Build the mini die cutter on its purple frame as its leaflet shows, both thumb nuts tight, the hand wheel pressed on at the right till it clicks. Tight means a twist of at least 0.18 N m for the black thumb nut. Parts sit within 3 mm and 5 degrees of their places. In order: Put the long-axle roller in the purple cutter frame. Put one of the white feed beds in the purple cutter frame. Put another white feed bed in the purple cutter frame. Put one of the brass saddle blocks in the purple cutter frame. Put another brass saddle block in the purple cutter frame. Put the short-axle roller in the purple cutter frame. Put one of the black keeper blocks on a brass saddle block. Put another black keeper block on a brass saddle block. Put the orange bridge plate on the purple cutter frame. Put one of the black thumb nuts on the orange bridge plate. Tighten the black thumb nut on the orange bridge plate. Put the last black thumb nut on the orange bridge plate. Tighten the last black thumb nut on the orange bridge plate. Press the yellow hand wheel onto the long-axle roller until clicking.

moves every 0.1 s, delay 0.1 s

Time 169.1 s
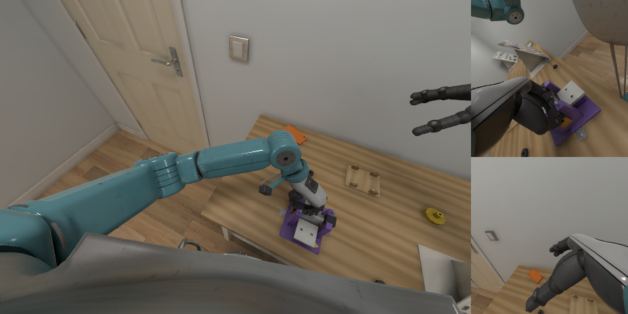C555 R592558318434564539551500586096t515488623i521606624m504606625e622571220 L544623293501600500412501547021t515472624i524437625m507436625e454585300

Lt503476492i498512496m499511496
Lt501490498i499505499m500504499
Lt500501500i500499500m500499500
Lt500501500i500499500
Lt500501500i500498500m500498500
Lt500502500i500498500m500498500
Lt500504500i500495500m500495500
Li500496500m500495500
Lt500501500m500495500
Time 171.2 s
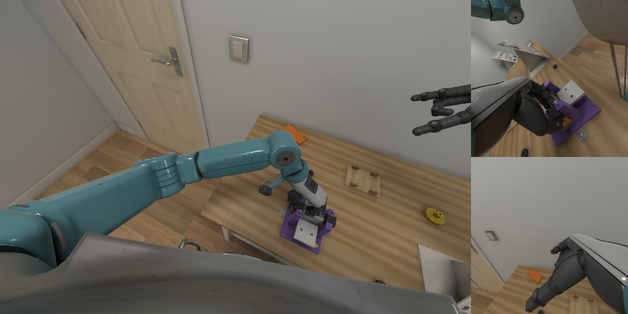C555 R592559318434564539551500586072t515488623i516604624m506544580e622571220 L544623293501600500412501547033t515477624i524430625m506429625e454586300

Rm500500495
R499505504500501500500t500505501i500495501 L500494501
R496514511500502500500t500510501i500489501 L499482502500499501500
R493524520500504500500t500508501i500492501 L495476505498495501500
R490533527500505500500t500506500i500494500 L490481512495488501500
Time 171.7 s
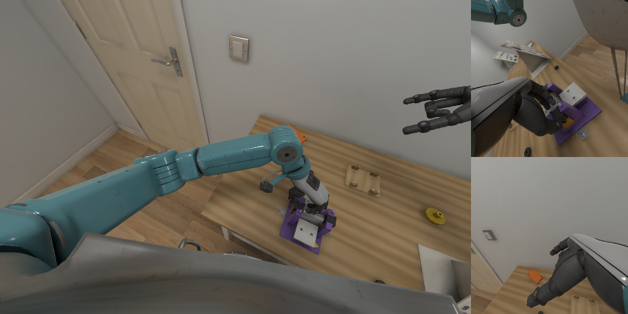C555 R591561321435565540552500585064t515493624i516599625m506544574e622572221 L544620293500600500412500547033t515477624i524430625m506430625e454584301

R489538531500506500500t500503500 L485490517494484501500
R488539533500507500500t500507501i500492501m500500499 L484495518494483501500
R488539533501507500500t500502500i500498500m500499500 L484498518493483501500
R488540533501507500500t500502500 L484499518493482501500
R488541533500507500500i499502500m500500501 L483500518493482501500
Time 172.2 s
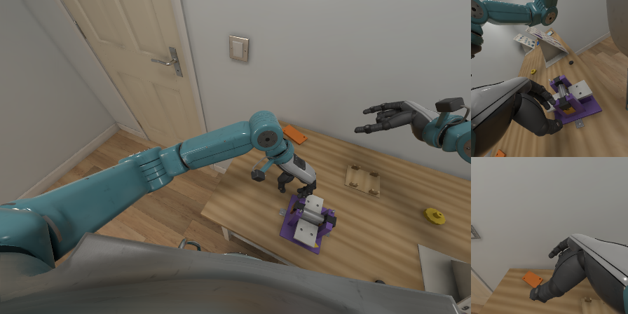C555 R586583339440564548562500578051t515502625i516590626m506544574e616581230 L536614302500599488402502518033t515477624i524430625m506430625e446585303

R488540533500507500500 L483500518493483501500
R488540533500507500500 L483499518493483500500
R489540533500507500500 L484499518494483499500
R489540533500507500500 L483499518494483499500
R488540533501507500500 L483499518493483499500
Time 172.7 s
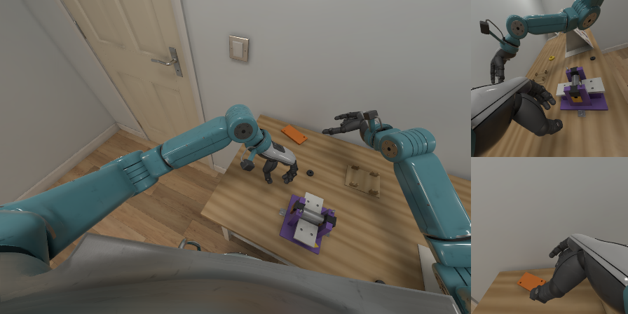C555 R580604357446564554571500571051t515502624i515592626m506544575e601594243 L528613311506597477401502485033t515477624i524430625m506430625e436587301

R488540533501507500500 L483499518493482498500
R489541533500507500500 L483500517494482498500
R489539531500507499500 L482500517494483498500
R489536526500506499500 L482500517494483497500
R490530519 L483499517494483496500
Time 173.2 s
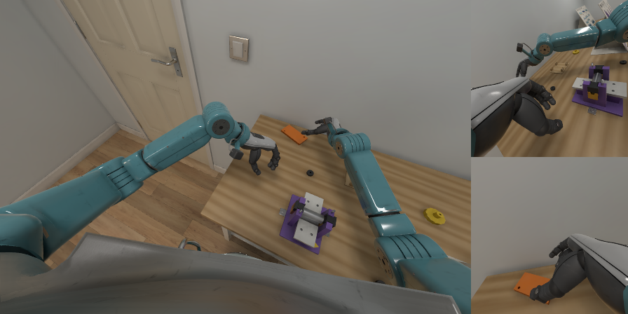C555 R575625374453564560578500562051t515502624i515592626m506544575e583600256 L519613320518593469411502454033t515477624i524430625m506430625e426589298

R492522512 L483499517495483496500
R495513506 L483500517495482496500
R498506502 L483500517495482496500
R500502501 L482500517495483495500
L482499517496483495500
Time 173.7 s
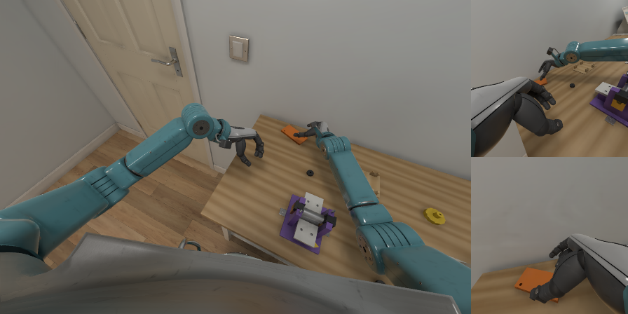C555 R572633379454564561580500561051t515502624i515592626m506544575e575599262 L511612330536588468431502427033t515477624i524430625m506430625e418592293

L482499516497483495500
L482500516497482494500
L483500515497482494500
L483500515497483494500
L483500516498483494500
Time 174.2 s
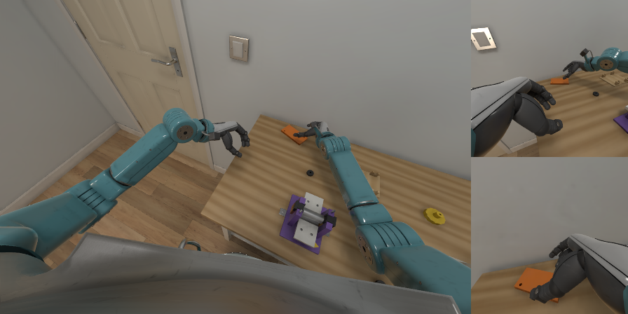C555 R572633379454564561580500560051t515502624i515592626m506544575e575599262 L503611338552582476456502410033t515477624i524430625m506430625e411595286

L483500516498483493500
L483500515498483493500
L483500515499482494500
L483500515500482494500
L483500515500483493500
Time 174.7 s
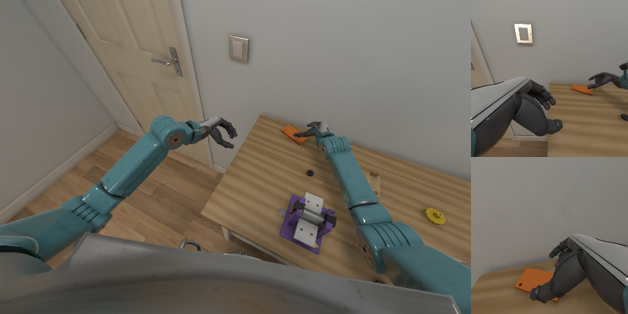C555 R572633379454564561580500560051t515502624i515592626m506544575e575599262 L493611348568573494490502401033t515477624i524430625m506430625e409599278

L484500514500483493500
L486500513500485494500
L489500510500488496500
L493500507500491497500
L496500504500495498500
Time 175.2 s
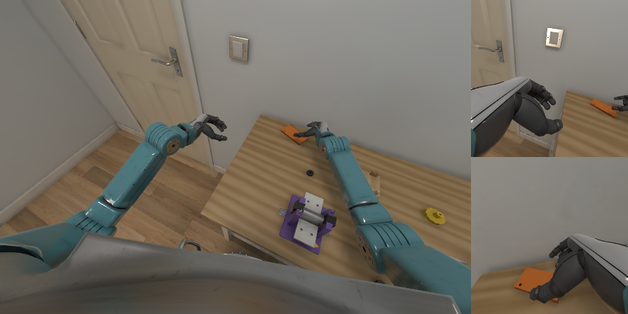C555 R572633379454564561580500560051t515502624i515592626m506544575e575599262 L486611356575565513517501401033t515477624i524430625m506430625e411604271

L498500502500498499500
hold
hold
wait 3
L501500500
hold
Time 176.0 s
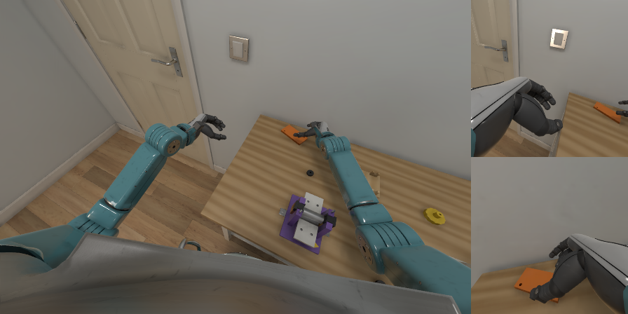C555 R572633379454564561580500560051t515502624i515592626m506544575e575599262 L485611357575564515520500402033t515477624i524430625m506430625e413605270

hold
hold
R497505504
R494510508
R492516511
R491520512
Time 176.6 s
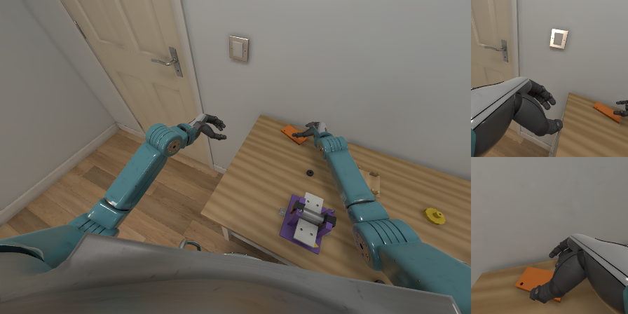C555 R571635381454564561580500561051t515502624i515592626m506544575e573599264 L486611357575564515520501402033t515477624i524430625m506430625e413605270

R493520509
R496518504
R498514501
R500508501
R500504500
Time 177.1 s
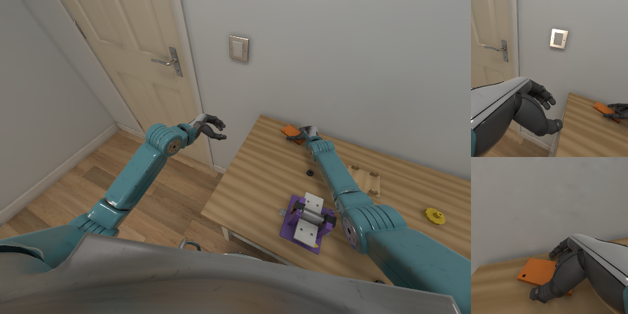C555 R568644385454564561580500561051t515502624i515592626m506544575e568595271 L486611357575564515520500402033t515477624i524430625m506430625e413605270

R500501500500500501500
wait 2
Rt499502500i500499500
Rt499505500i500497500
Rt500505500
Rt500504500i500497500
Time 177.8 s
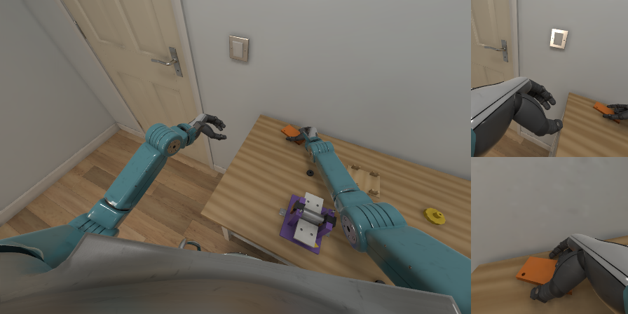C555 R568646385453564561580500561049t515503624i515591626m506544575e568595271 L486611357575564515520500402033t515477624i524430625m506430625e413605270

Rt500504500i500497500
Rt500504500i500497500
Rt500504500i500497500
Rt500504500i500497500
Rt500504500i500496500
hold
Rt500503500i500496500
Rt500502500i500498500m500500499
Rt501511499i501489499m500500497
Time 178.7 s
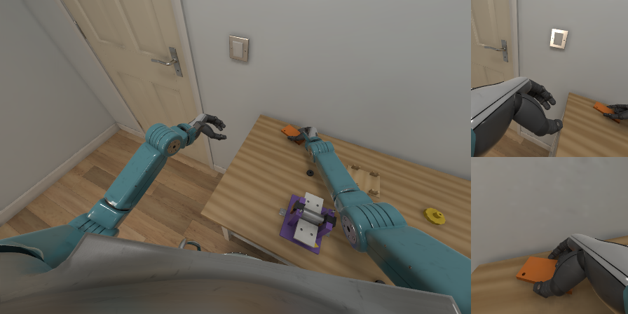C555 R568646385453564561580500561036t515512625i515583626m506544575e568595271 L486611357575564515520500402033t515477624i524430625m506430625e413605270

Rt501520497i502480497
Rt501523496i502477496m500500497
Rt501525495i502475496m500500497
Rm500500497
Rm500500497
Rm500500497
R500498500
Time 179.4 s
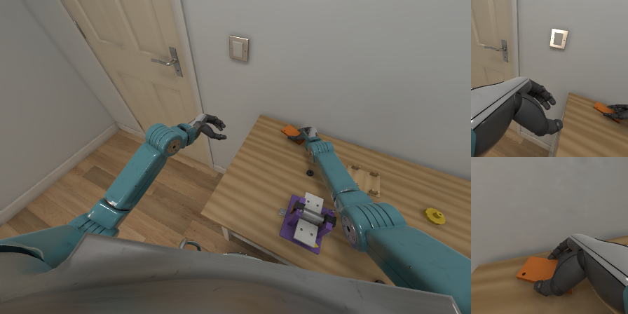C555 R568646385453564561580500561033t515515624i515581625m506544568e568595271 L486611357575564515520500402033t515477624i524430625m506430625e413605270

R500488500m500500497
R498475498500499500500
R490467490500495500500m500500497e517509482
R481465481500491500500e522510477
R473468474500488500500e522509476
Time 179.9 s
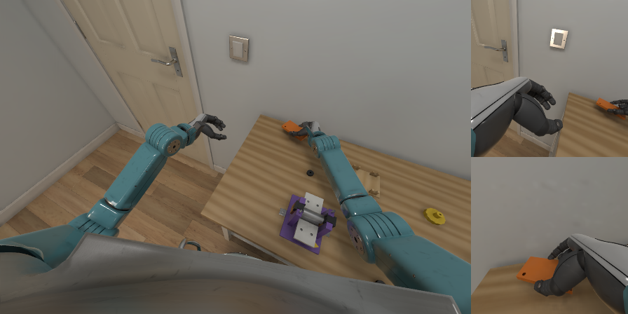C555 R565635382451564559577500564033t515515624i515582625m506544564e571597267 L486611357575564515520500402033t515477624i524430625m506430625e413605270

R468472471500485500500m500501499
R467474470500484500500
R467474470500485500500
R467474470500485501500
R468474471500485501500
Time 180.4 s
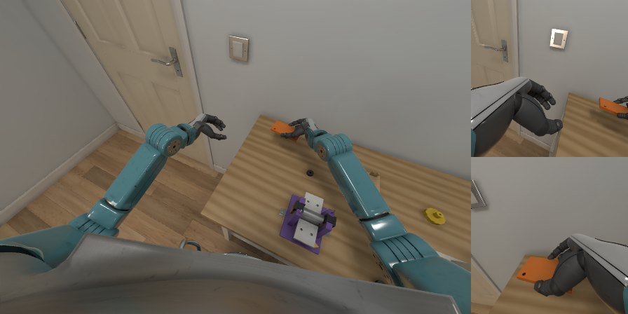C555 R549621368439565546560500580034t515515624i515582625m506545563e581601255 L486611357575564515520500402033t515477624i524430625m506430625e413605270

R472477474500486500500
R475480478500488500500
R481485484500491501500
R488490489500494501500
R494495495500497500500
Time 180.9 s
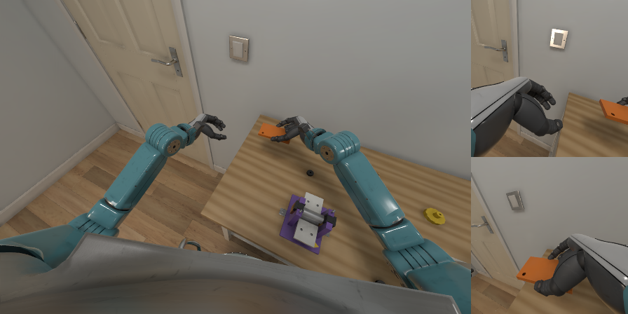C555 R534610355430564532541500591034t515515624i515582625m506545563e586600252 L486611357575564515520500402033t515477624i524430625m506430625e413605270

hold
hold
hold
B500499497
B498499488
B496498475
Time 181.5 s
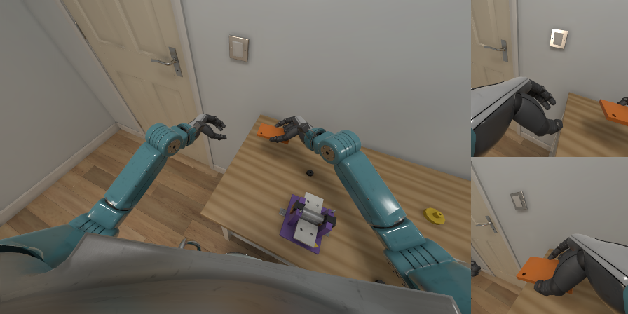C555 R533609353430564530539500592034t515515624i515582625m506545563e587599252 L486611357575564515520500402033t515477624i524430625m506430625e413605270

B494497461
R501499499 B493496450
B491495441
B490494434
B489494429
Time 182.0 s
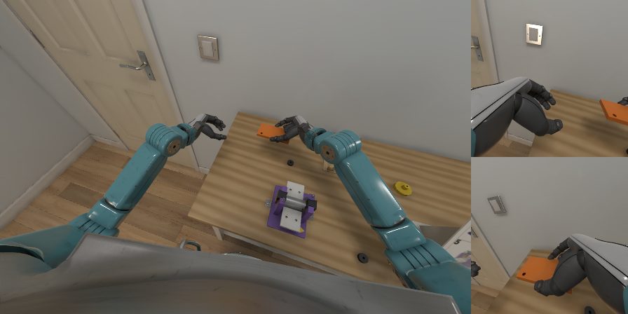C555 R533609353430564530539500592034t515515624i515582625m506545563e588599249 L486611357575564515520500402033t515477624i524430625m506430625e414605271

B489494426
B489494427
B490494430
B490495434
B491495441
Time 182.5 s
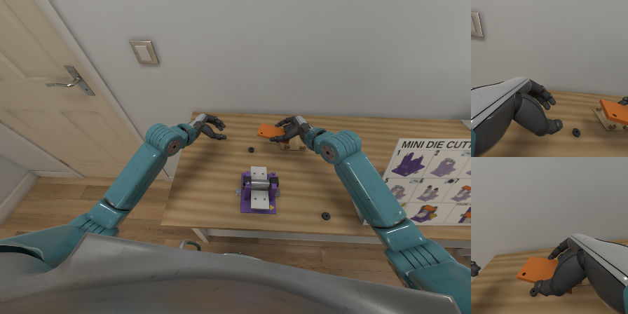C555 R533609353430564530539500592034t515515624i515582625m506545563e588599249 L486611357575564515520500402033t515477624i524430625m506430625e414605271

R499500500 B493496451
B495497463
B497498475
B498499488
hold
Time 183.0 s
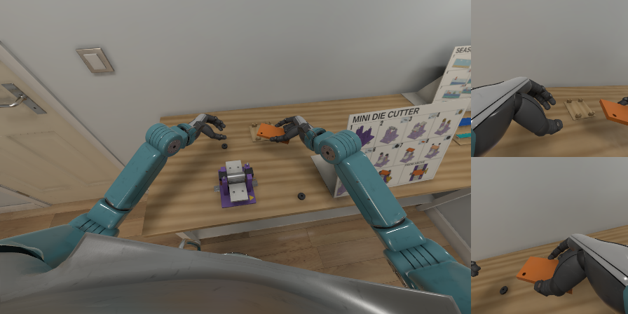C555 R533609353429564530539500592034t515515624i515582625m506545563e587599252 L486611357575564515520500402033t515477624i524430625m506430625e413605270

hold
hold
hold
hold
L500500500
hold
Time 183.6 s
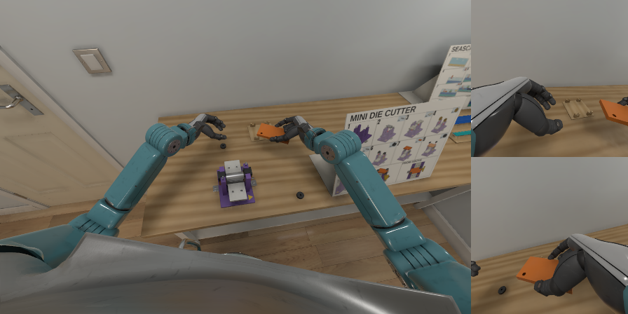C555 R533609353430564530539500592034t515515624i515582625m506545563e587599252 L486611357575564515520500402033t515477624i524430625m506430625e413605270

hold
R491499491500496500500
R480498482500491500500
R470498474500487500500
R465497469500484500500
R462497466499483500500
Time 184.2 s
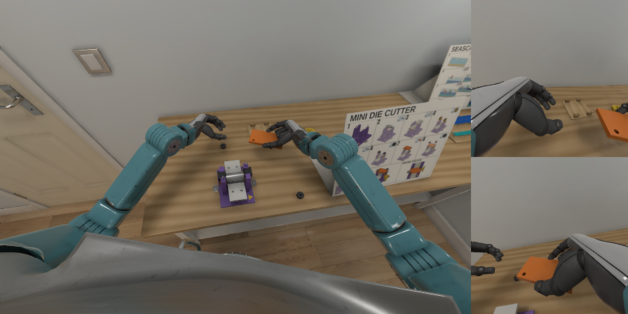C555 R523608345426564520525499597034t515515624i515582625m506545563e588600251 L486611357575564515520500402033t515477624i524430625m506430625e413605270

R461497466499482501500
R461497466500482501500
R463498467500483500500
R469505472499486500500
R476512480499489500500
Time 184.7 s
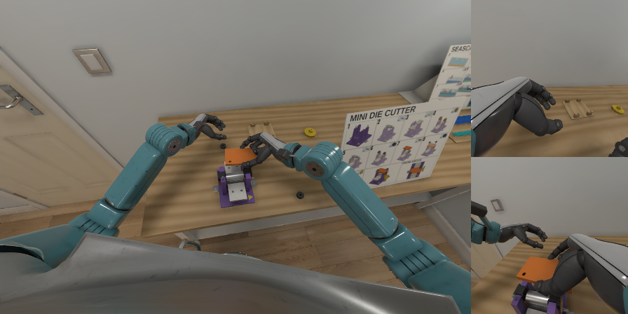C555 R502607326424564496494500600034t515515624i515582625m506545563e587600251 L486611357575564515520500402033t515477624i524430625m506430625e413605270

R487516489
R496514497500498501500
R500509500
R501504500
hold
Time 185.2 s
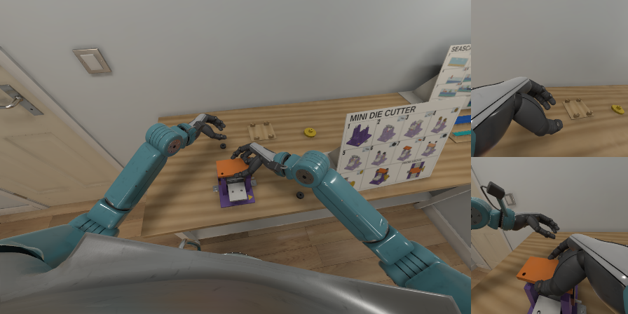C555 R497613322424564489487500599034t515515624i515582625m506545563e585601250 L486611357575564515520500402033t515477624i524430625m506430625e413605270

hold
hold
R500501500500500499500
R500502500
R499503499
R499504499
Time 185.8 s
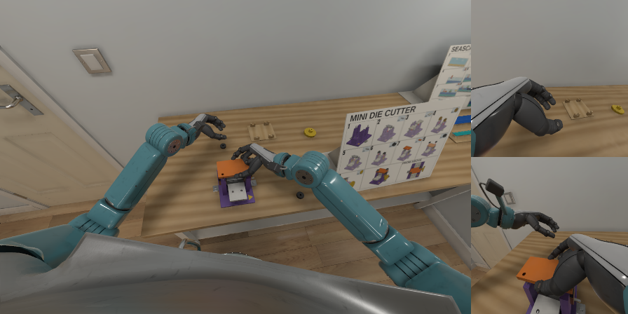C555 R498614322424564489487501599034t515515624i515582625m506545563e585601250 L486611357575564515520500402033t515477624i524430625m506430625e413605270

R500505500
R500506500
R500506500
R500505500
R500505500
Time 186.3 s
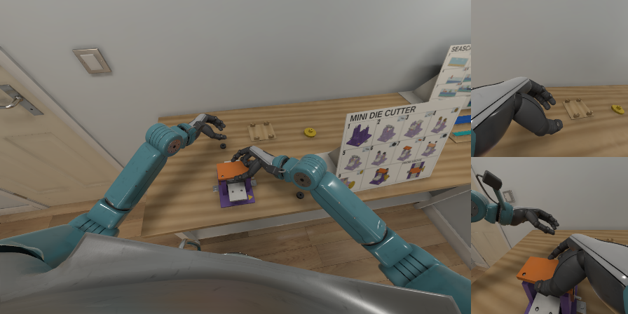C555 R497617322424564489487501599034t515515624i515582625m506545563e585602249 L486611357575564515520500402033t515477624i524430625m506430625e413605270

R500505500
R500505500
R500505500
R500504500
hold
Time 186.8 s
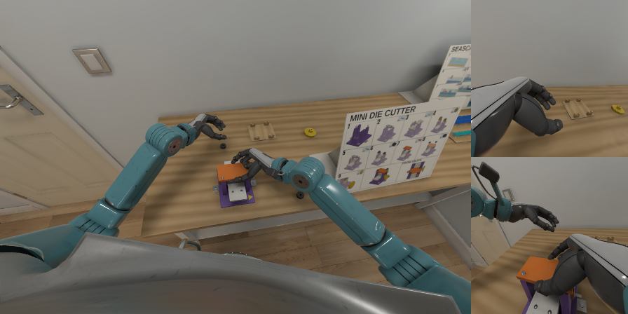C555 R497620322424564489487500599034t515515624i515582625m506545563e585602249 L486611357575564515520500402033t515477624i524430625m506430625e413605270

hold
R500502500t501512499i501487499
Rt499500500i500499500
Rt500499500i500501500
Rt500499500i500502500
Rt500499500i500502500
Rt500498500i500502500
Rt500493500i500505500m500498503
Rt500494500i500503500m500497506
Rt500496500i500501500m500499510
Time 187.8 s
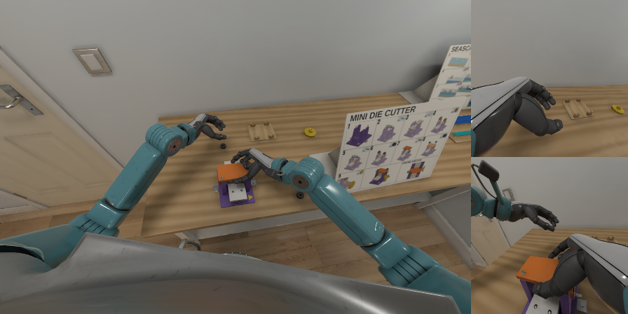C555 R497620322424564489487500599040t515510624i515586625m506544564e584602249 L486611357575564515520500402033t515477624i524430625m506430625e413605270

Rt500499500m500501509
Rm500501507
Rm500502507
hold
hold
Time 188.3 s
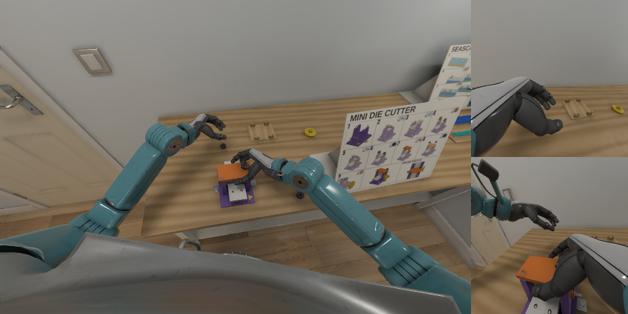C555 R497620322424564489487501599044t515506624i515587625m506544577e584602249 L486611357575564515520500402033t515477624i524430625m506430625e413605270

R501487501m500501502 L499502502499500505500t500505500i500495500m500495500
R504474502500502500500 L498505505498501510500
R513466507500506500500m500499497 L498506508497501514500
R523463512500509500500m500499495 L497508509496501516500
R529462514500511500500m500499495e513490507 L497508509496501518500
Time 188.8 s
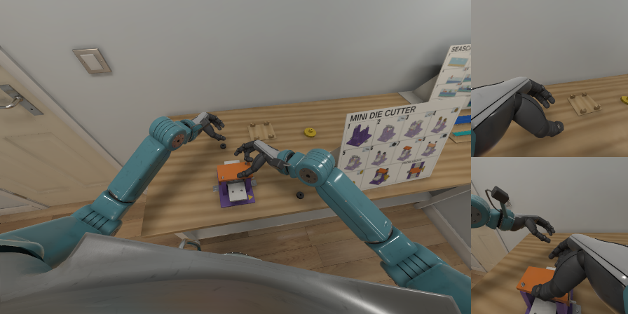C555 R500611323424564493491501600045t515506624i515587625m506545579e586601250 L485613359566574513519501402041t515481624i524425625m506425625e414603274

R530463515500512500500 L497509510496501519500
R531464516500513500500 L497509510496501519500
R531465516500513500500 L497509510496501518500
R530464516500513500500 L498509509497501518500
R531464516500513500500 L498509509497501518500
